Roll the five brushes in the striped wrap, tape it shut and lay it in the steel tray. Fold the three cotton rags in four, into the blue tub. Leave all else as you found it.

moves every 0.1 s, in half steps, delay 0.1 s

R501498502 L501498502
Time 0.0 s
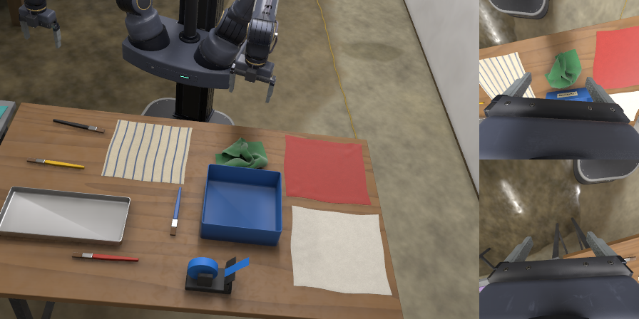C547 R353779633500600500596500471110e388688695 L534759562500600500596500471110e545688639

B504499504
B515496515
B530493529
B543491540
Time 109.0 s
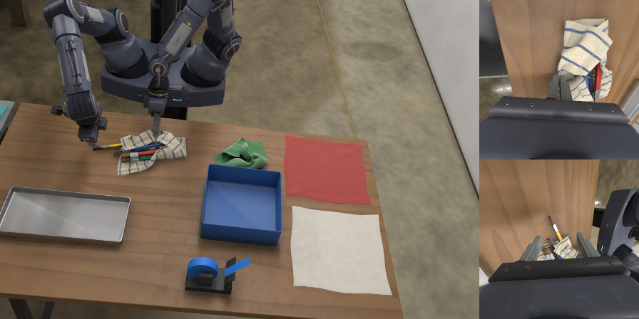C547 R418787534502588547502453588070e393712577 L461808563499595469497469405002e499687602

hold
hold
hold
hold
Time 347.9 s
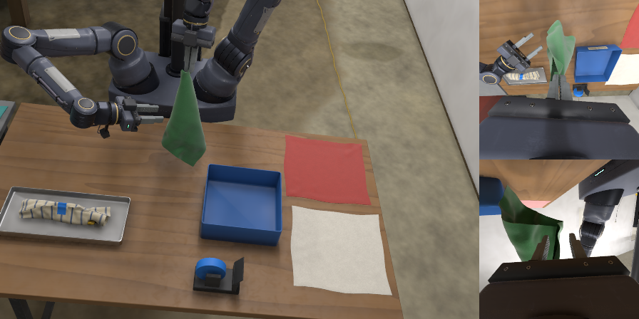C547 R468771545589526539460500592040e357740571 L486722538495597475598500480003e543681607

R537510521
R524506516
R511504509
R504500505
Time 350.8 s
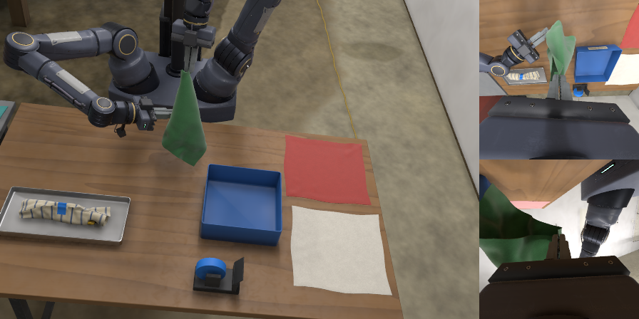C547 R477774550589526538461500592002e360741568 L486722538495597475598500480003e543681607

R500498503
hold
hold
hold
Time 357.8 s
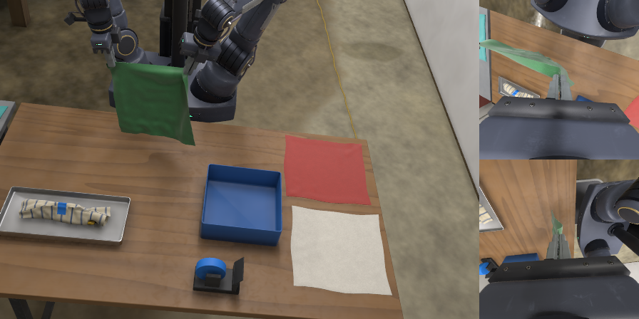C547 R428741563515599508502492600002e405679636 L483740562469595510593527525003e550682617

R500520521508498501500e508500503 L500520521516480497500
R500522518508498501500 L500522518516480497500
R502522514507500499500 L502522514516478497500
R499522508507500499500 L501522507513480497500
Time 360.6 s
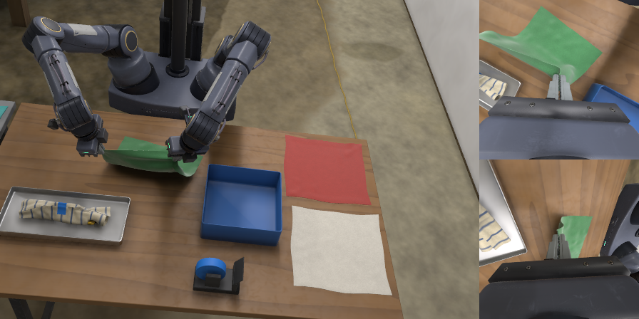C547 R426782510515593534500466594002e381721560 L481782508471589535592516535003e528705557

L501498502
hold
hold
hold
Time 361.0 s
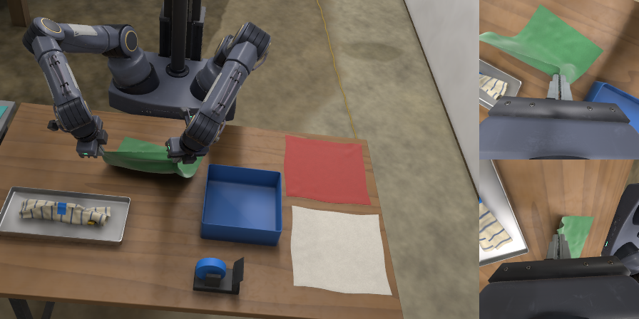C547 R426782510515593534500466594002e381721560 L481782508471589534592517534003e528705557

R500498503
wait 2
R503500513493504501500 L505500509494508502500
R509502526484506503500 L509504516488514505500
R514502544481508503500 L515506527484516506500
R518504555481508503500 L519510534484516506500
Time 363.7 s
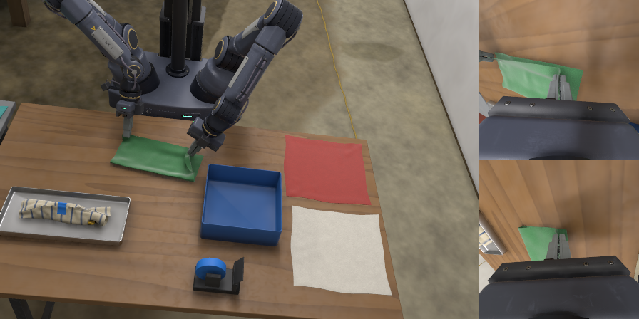C547 R438808554495592461522539589002e390695581 L491808541458590505588542478003e550695576

R500504503497500503500
L501500502
hold
hold
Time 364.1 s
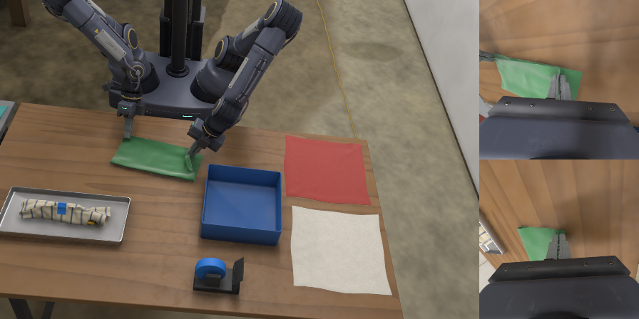C547 R438809554494591460521541589002e390696579 L491809541458591505588542478003e550695575

R500500503 L501498504502500509500
R500500506 L501500504506502516500e542524493
R500500506 L502500506506502519500
R500500503500500500514 L502500506506500519514
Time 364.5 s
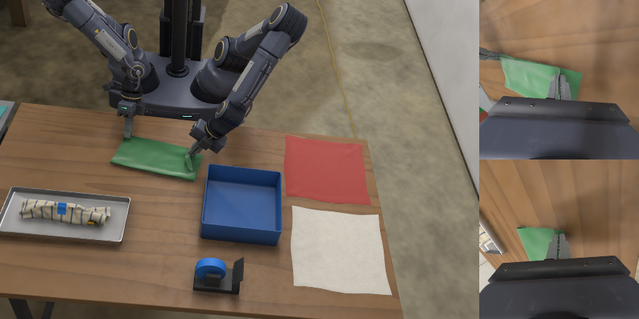C547 R438809554494591460521541589002e390696579 L492809541450586508583551479003e556699574

R500500503500500500508 L501496504505500512507
R500498503498500501516 L501496502501502504518
L501496502
R500496503502500499500 L504496502502500499500
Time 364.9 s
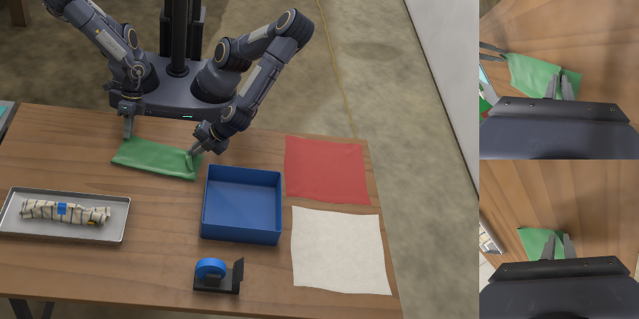C547 R438809555494591459521541589010e391696579 L492808542445583509581556479009e560701574

R502498509509500498500 L508498501498500488500
R505500515514500498500 L514500498496500477500
R504500520517500499500 L520500496496500474500
R504500523519500497500 L525500495495500473500
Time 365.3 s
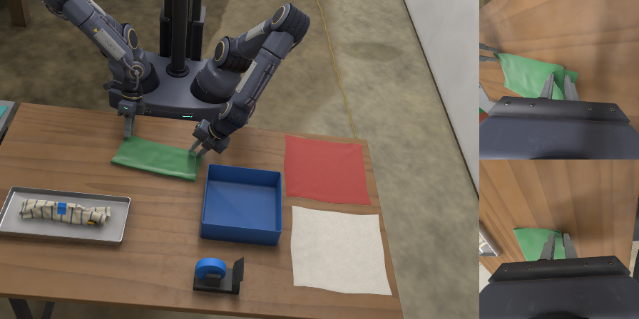C547 R438809557495595468521532592018e390695581 L495809541457590508587544479021e554697576

R505500522517502499500 L527500495495500475500
R505500522517500499500 L527500495496500477500
R505500522514500498500 L527500495496500477500
R504498520514500498503 L527500495496500477500
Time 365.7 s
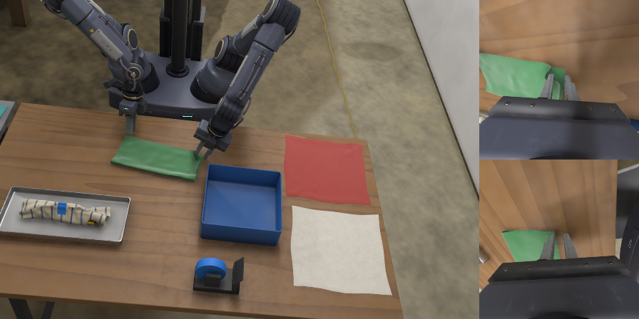C547 R439809562496598480522521595018e388695582 L501809540473596505594527478021e547693578

R504498517516500497500 L527500495497500479500
R499494511516500497509 L525496495496500480508
R484472500514500498500 L519478492496500483500
R469448492513500497507e464484565 L514458488498500488513
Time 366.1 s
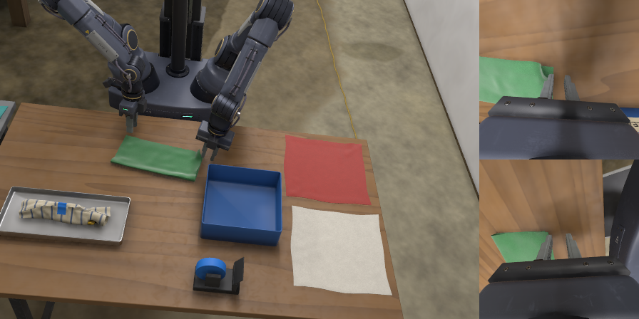C547 R438806563497600491523509597027e385695586 L506807538488599503597513477027e542690580

R463438490513500497500e467482575 L511448488498500491500
R464442489513500497500 L509450489498500491500
R478466493 L506470495
L502490499
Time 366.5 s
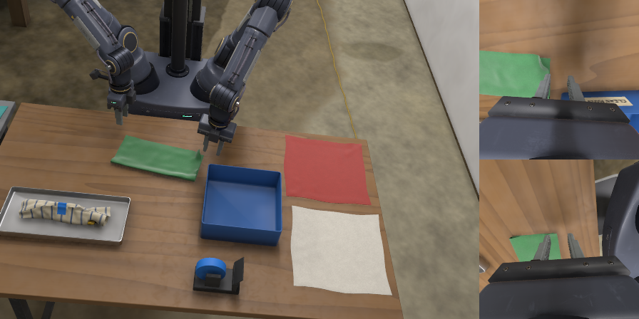C547 R432795561500600499523501597034e380691599 L508798536493600502597507477034e542687585

R498498501
hold
hold
hold
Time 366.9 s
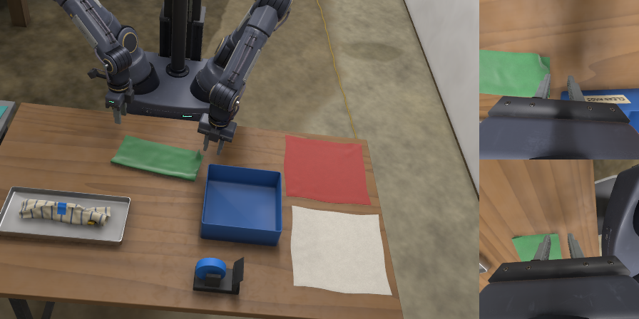C547 R431795561500600499523501597034e380691600 L508798535493600502597507477034e542687585

L498500501
hold
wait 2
R488496502500496500500 L483500501500500497503
R473492502500494500500 L460500500499498496500
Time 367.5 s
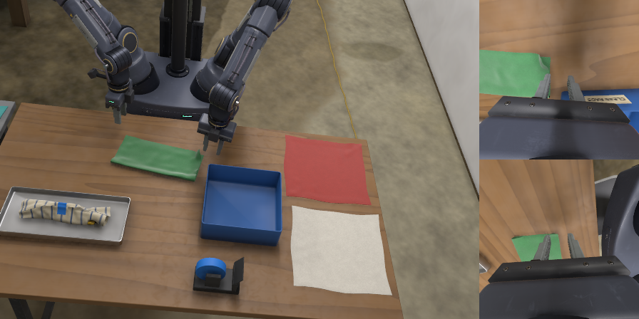C547 R431795561500600499522501597034e380691601 L508798535493600502597507477034e541687584

R453486503500494500500 L435500500499498496500
R440480504500492500500 L413500500499498496505
R434478503500492500500 L401500501499498496500
R436480502500492500500 L395502500499498496500
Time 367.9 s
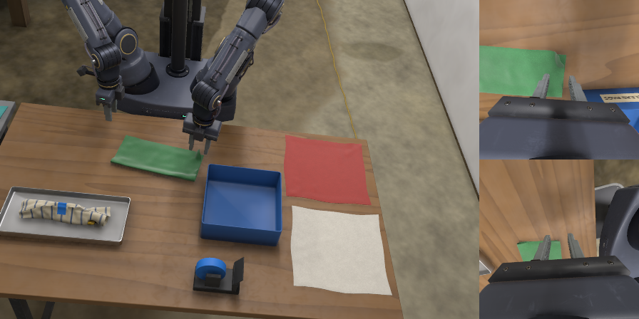C547 R420792561500600499517500599034e383686614 L492798535497600501598503479039e530688578

R450484503500492500500 L408504502499498496500
R466488503500494500500 L423506502497498497500
R483494501 L439518502499498498500
R496498501500498503500 L449534502
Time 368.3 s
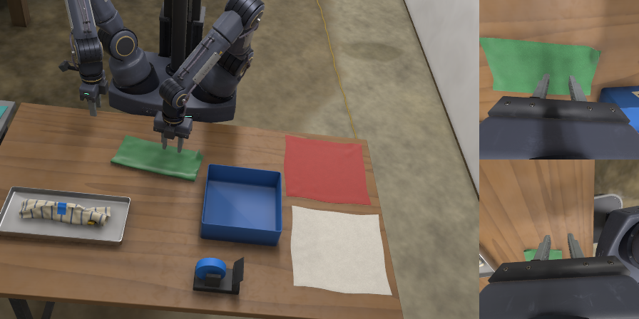C547 R410789562501600500512500599034e389684621 L473800535500600500598500480039e517691573

L464544501
R501498502500500500500 L476544502498500501500
L488534502
L497524503
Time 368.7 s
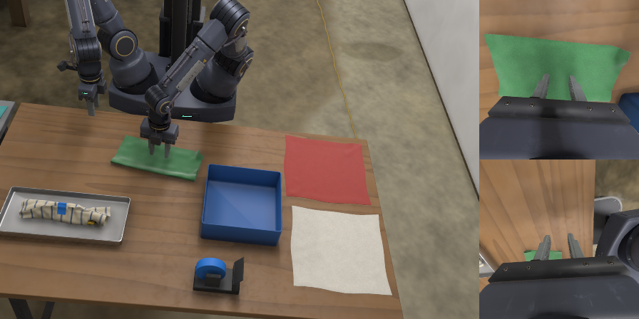C547 R410789561500600500512500599034e388684621 L465809535501600500598499481039e509696568

L501516502
L503510500
hold
L503502503
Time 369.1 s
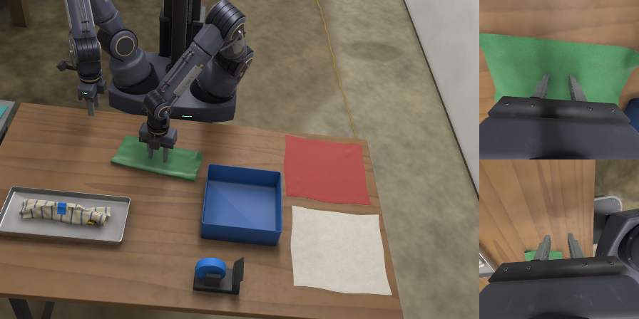C547 R410789561500600500512500599034e388684621 L465812535500600500598500481039e509697567

L503500503500500500493
L501500502
hold
hold
hold
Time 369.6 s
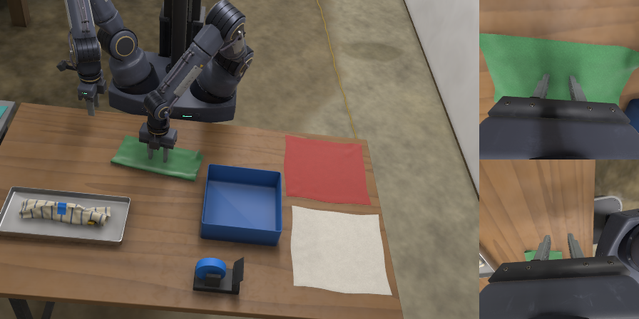C547 R410789561500600500512500599034e388684621 L465812535500600500598500481032e509697567

L501500502500500500497
hold
hold
L501500502500500500493
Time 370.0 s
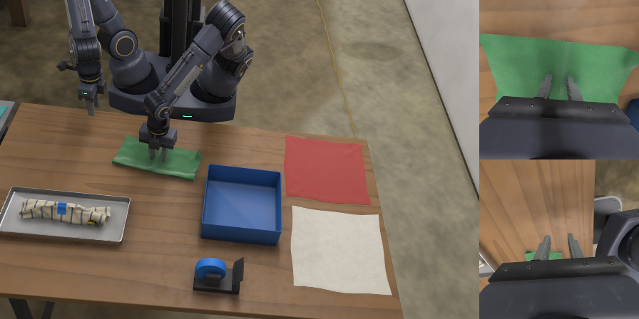C547 R410789561500600500512500599034e388684621 L465812535500600500598500481023e509697567

hold
L501500502500500500497
hold
L501500502500500500493
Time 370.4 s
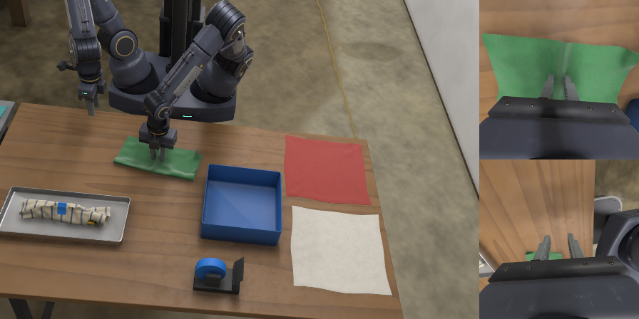C547 R410789561500600500512500599034e388684621 L465812535500600500598500481019e509697567

hold
L501500502500500500497
hold
L501500502500500500497
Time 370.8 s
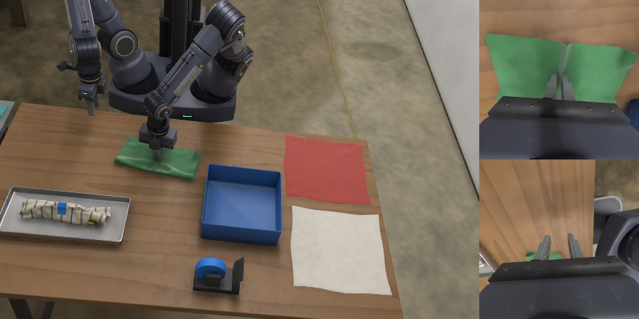C547 R410789561500600500512500599034e388684621 L465812535500600500598500481004e509697567

hold
L501500502498500501497
hold
hold
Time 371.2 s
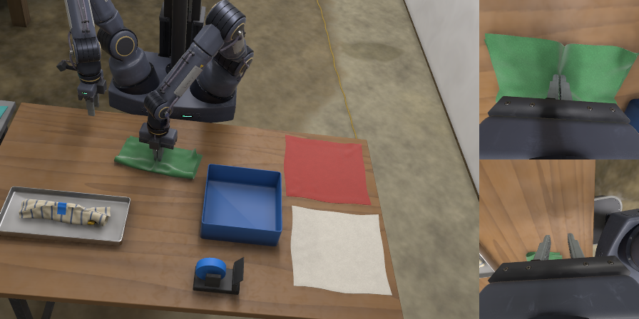C547 R410789561500600500512500599034e388684621 L465812535500600500598500481002e509697567

hold
L501500502500500500508
hold
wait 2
L501500502500500500510
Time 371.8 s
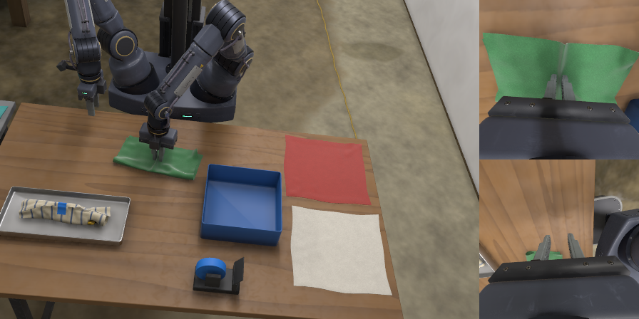C547 R410789561500600500512500599034e388684621 L465812535500600500598500481010e509697567

hold
hold
hold
L501500502500500500511
hold
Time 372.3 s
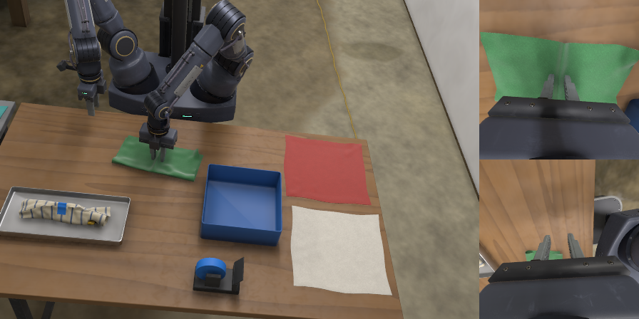C547 R410789561500600500512500599034e388684621 L465812535500600500598500481026e509697567

hold
hold
L501500502500500500512
hold
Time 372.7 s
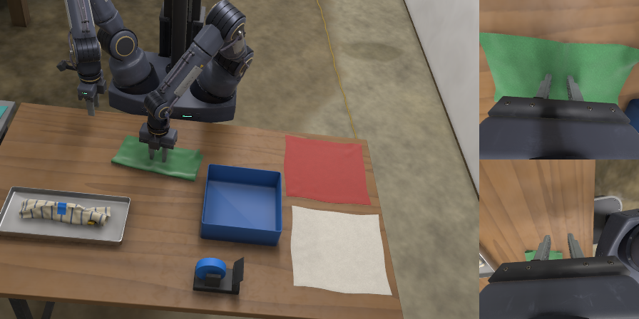C547 R410789561500600500512500599034e388684621 L465812535500600500598500481042e509697567

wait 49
L501502502
L501504502
hold
L501504502
hold
hold
hold
L501504502500500500493
hold
hold
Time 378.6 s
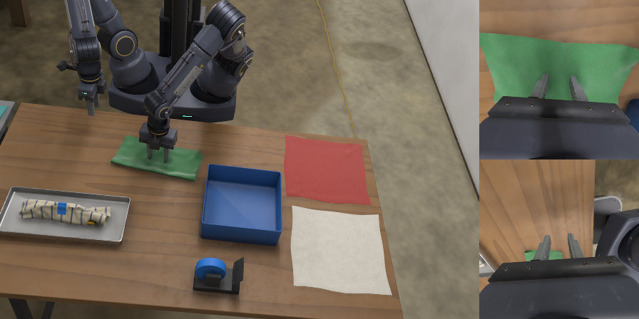C547 R410789562500600500512500599034e388684621 L465812535500600500598500481037e509697567

L501504502500500500496
hold
hold
L501504502500500500493
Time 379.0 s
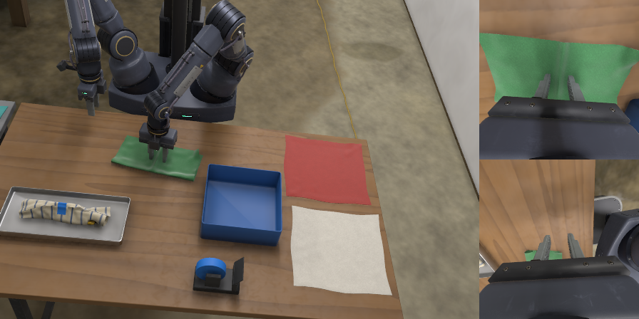C547 R410789562500600500512500599034e388684621 L465812535500600500598500481034e509697567

hold
L503504503500500500497
hold
hold
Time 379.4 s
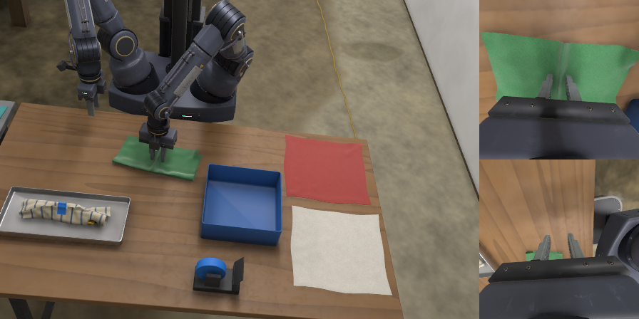C547 R410789561500600500512500599034e388684621 L465812535500600500598500481025e509697567

hold
L503504503500500500493
hold
L503504503499500498497
hold
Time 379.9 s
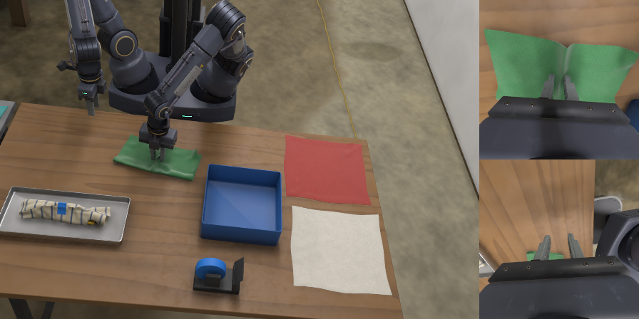C547 R410789561500600500512500599034e388684621 L465812535500600500598500481017e508697567

L504504502502500499493
hold
L504506502500500500497
hold
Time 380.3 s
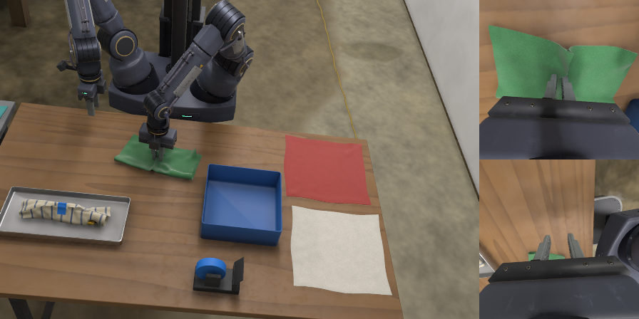C547 R410789562500600500512500599034e388684621 L465812535500600500598500481007e509697567

L503504503500500500497
hold
hold
hold
